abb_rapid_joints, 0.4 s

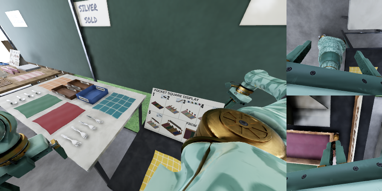R joints 94 126 -101 55 144 -102 -72, 8 -762 991, 22 14 -97, 51 -86 -1, 9. L joints 99 22 -92 101 126 -108 114, 440 52 1032, 0 0 -100, 0 -100 0, 110. Torso joints 355. Base. Head -50 35. Camera 116 -68 1408, 53 -63 -57, -77 -64 0
T_ROB_R: MoveAbsJ [94.0,125.8,-100.6,55.3,144.4,-101.9,-72.2], vmax, fine, tool0;
T_ROB_R: g_MoveTo 8.8;
T_ROB_L: MoveAbsJ [98.5,21.8,-91.8,101.4,126.4,-107.6,114.0], vmax, fine, tool0;
T_ROB_L: g_MoveTo 110.0;
Set_torso [354.7];
Set_base [0.0,0.0,0.0];
Set_head [-50.1,35.1];

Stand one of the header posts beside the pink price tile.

T_ROB_R: MoveAbsJ [95.5,125.7,-102.4,55.1,143.4,-100.7,-73.1], vmax, fine, tool0;
T_ROB_R: g_MoveTo 0.0;
